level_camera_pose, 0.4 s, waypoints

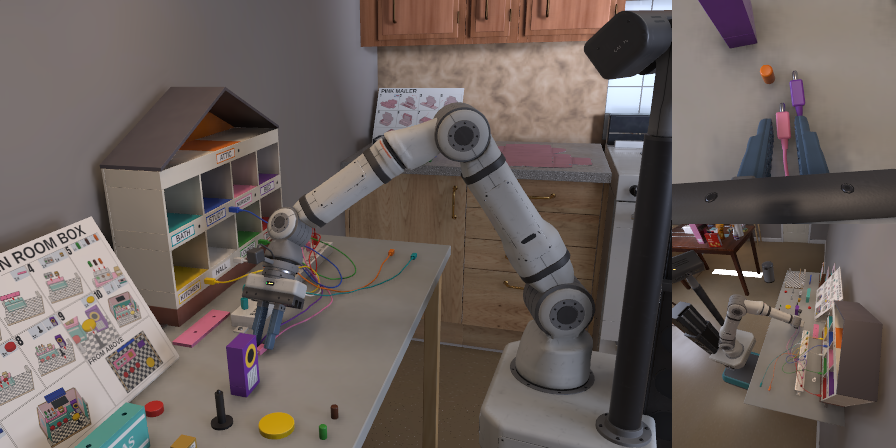R -155 544 982, -24 82 -52, -91 1 42, 19. Base. Camera 562, -1 31 95, 100 3 0
R461636496476582448409501542019 B500500500

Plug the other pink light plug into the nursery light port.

R461636496476582448409501542000
